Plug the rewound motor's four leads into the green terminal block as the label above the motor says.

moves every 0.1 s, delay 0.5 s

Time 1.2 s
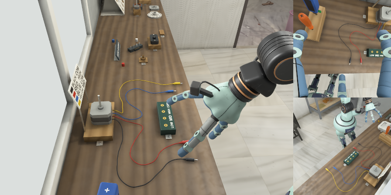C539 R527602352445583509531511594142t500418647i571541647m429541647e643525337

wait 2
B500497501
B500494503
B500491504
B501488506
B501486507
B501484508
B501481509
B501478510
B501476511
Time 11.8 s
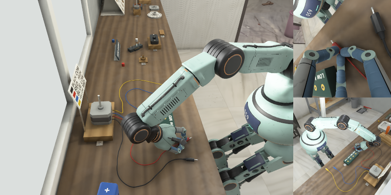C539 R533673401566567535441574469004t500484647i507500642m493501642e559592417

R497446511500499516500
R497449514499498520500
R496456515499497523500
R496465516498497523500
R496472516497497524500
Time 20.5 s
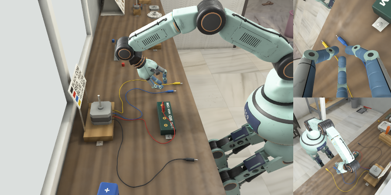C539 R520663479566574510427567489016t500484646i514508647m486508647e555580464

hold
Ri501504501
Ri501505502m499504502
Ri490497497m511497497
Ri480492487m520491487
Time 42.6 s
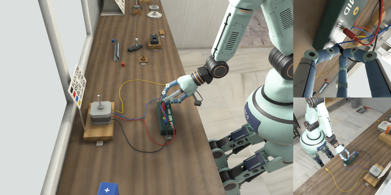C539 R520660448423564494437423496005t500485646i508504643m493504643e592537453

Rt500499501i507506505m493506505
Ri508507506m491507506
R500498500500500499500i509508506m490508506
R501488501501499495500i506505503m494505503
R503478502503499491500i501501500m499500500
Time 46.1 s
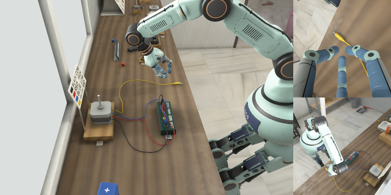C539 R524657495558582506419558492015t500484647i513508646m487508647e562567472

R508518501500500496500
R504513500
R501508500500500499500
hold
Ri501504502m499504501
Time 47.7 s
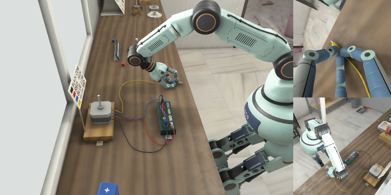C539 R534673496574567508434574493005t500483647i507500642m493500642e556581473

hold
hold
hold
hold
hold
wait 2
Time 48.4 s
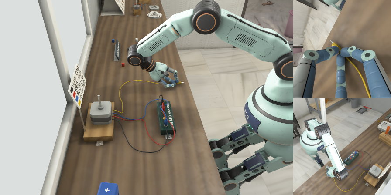C539 R534673496574567508434574493004t500484647i507501642m493500642e556581473

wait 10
R500491496500500503500
R499481491500499505500
R498473485500498509500
R497470479500498513500
R495469473499497517500
R495473469498496520500
R494478466498496522500
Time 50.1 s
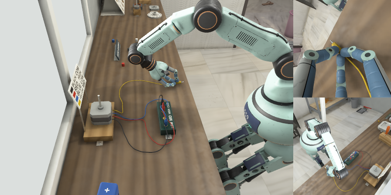C539 R534669494571570508431572493004t500484647i507501642m493500642e558575472

R494483466498497523500
R494487465496497524500
R495490465496497523500
R495492464496498523500
R496494464495498523500
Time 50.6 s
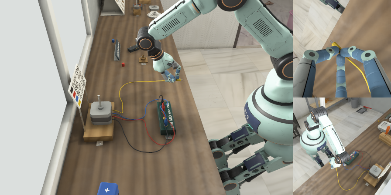C539 R531656481548587510414549487004t500484647i507501642m493500642e570556464

R497496463494497523500
R497498462494497523500
R498500461493498523500
R498502461493498523500
R498504465493498522500
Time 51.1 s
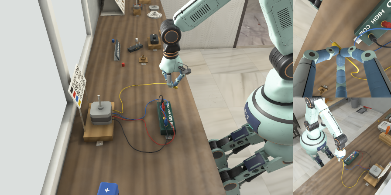C539 R527650459500600505402501480004t500484647i507501642m493500642e596535455

R497505469493499521500
R496505474494499519500
R496505480496500515500
R497506485497501512500
R497505490497501509500
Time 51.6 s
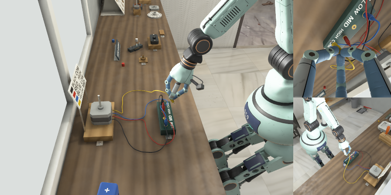C539 R525650438459591492412458478004t500484647i507501642m493500642e608530453

R498502495498500505500
hold
hold
hold
hold
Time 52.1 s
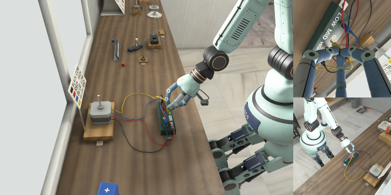C539 R522653429437577486425436483004t500484647i507501642m493500642e606531451

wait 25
R501502500500500505500
R500503501499500510500
R497502501498500510500
R495502500499500507500
R497506500
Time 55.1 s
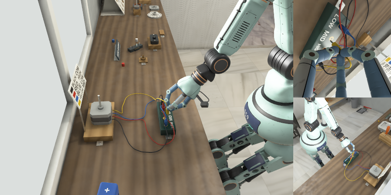C539 R522653428435575485427433483004t500484647i507501642m493500642e604531450

R499509500500500501500
R500509500
R500507500
R502507500
R503507501
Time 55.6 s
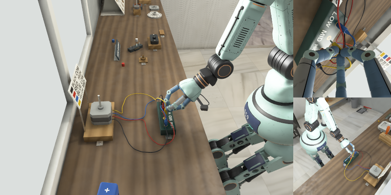C539 R520654428426565484436424485004t500484647i507501642m493500642e600533449

R502508501
R502509501
R503510500
R503511500i487493491m514495492
R502511500m513493491
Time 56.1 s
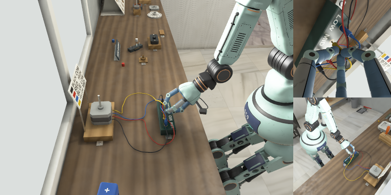C539 R521658428425565484437424485004t500484646i507502642m492501642e595536448

R502509501i486490490m513492491
R503509501
R503507501
R500503500
R497499500
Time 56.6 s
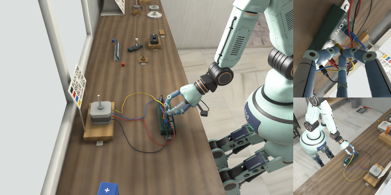C539 R522661428425564484438423485007t500485646i507507643m492506643e592538447

R496498500
R497498500i486492490m513494491
Ri486495491m513497492
R500500500i485496491
Rm513499493
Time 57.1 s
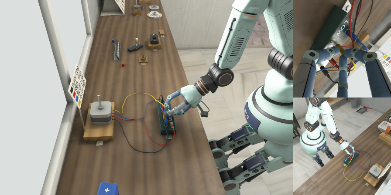C539 R521660428425564484438423485007t500485646i507506643m492506643e593537447

Ri485497491
Ri489497494m510498495
Ri496499498m504500498
Rt500499500i501500500m499501500
Rt500496500i503502500m497502500
Rt500494500i505503500m495503500
Rt500484500i518512503m483511503
Rt500485501i518512504m482512504
Rt500488500i516511503m485511503
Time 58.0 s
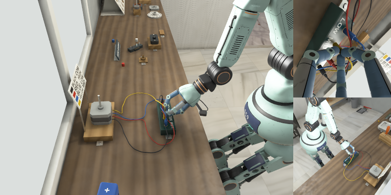C539 R521660428426565484437424485004t500485646i507502642m492501642e593537447

Ri509506502m488510502
Rt500496500i505504501m490509502
Ri504503501m491508501
Rt500496501i504503501m493506501
R500499500
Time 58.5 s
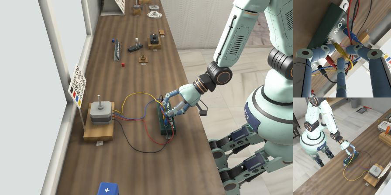C539 R521660428426565484437424485037t500470647i523512645m478510645e593537447

R501491501500500496500t500495501i505502501m495503501
R504481501500500492500i505502501
R507470502500500488500t500499500
R508465502501500485500t500502500i501500500m499501501
R508471502502499488500i498499500m502500500
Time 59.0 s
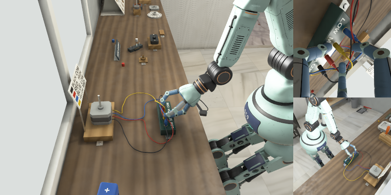C539 R521660428426565484437424485050t500468646i527516646m470518646e594537447

R507478499500499491500m504497500
R504483500501500492500m504497499
R504485502502500493500
R504484502503500494500m502498500
R507479501503500491500m501499500
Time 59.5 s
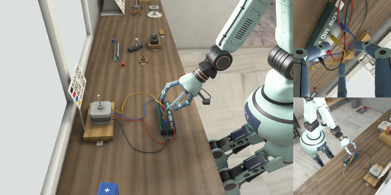C539 R524647429439578485424437484058t500465647i532518647m466521647e613528453

R510470501504500488500
R511468502504500488500
R510473502504500489500
R506484501503500493500
R502494500
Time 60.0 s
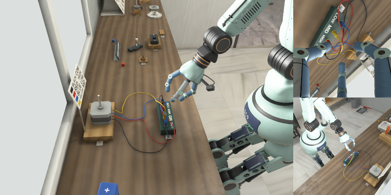C539 R528637430450586487416449481052t500466647i530517647m470517647e622526455

hold
hold
hold
hold
hold
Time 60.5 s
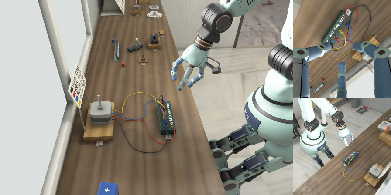C539 R533625431466594493409465479052t500466647i530517647m470517647e627525456

hold
hold
hold
hold
hold
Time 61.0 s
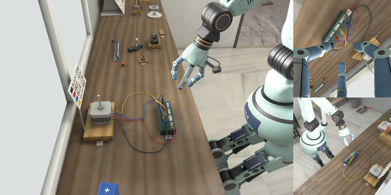C539 R533625431466594493409465479052t500466647i530517647m470517647e627525456

hold
hold
hold
hold
hold
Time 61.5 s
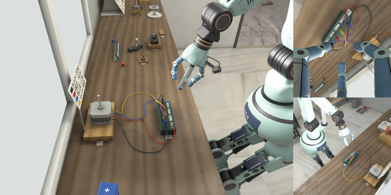C539 R533625431466594493409465479052t500466647i530517647m470517647e627525456

done
